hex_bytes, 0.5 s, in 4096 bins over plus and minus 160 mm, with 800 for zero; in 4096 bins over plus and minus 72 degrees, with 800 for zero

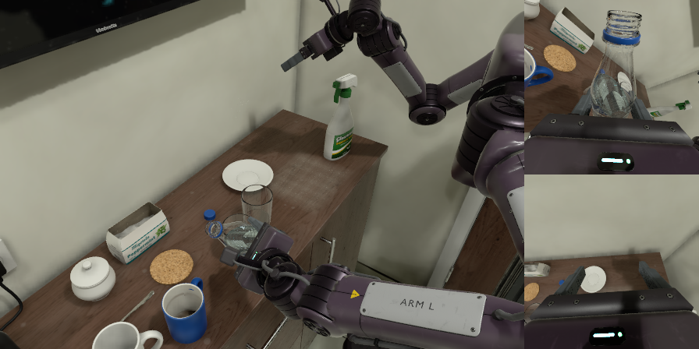R 91 406 967, -61 67 42, 57 1 82, 99. L -34 588 529, -37 38 85, 51 -68 53, 60. Camera 757, 0 63 78, 100 0 0

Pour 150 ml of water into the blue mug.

80080580080080080019A80776881A7CC7E87748CB
